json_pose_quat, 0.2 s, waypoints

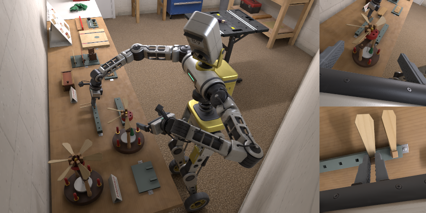R 631 -268 70, 23 1 -97, 3 -100 0, 11. L 404 217 337, 32 -82 -47, -93 -36 0, 110. Base. Camera 636 944 1101, -26 -70 -67, -95 31 5
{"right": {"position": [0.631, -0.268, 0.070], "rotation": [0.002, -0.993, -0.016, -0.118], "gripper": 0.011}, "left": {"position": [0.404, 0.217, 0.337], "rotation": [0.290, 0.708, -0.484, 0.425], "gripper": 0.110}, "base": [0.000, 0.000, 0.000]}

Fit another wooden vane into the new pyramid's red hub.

{"right": {"position": [0.594, -0.198, 0.193], "rotation": [0.010, -0.933, -0.357, -0.048], "gripper": 0.000}, "left": {"position": [0.404, 0.217, 0.336], "gripper": 0.109}}
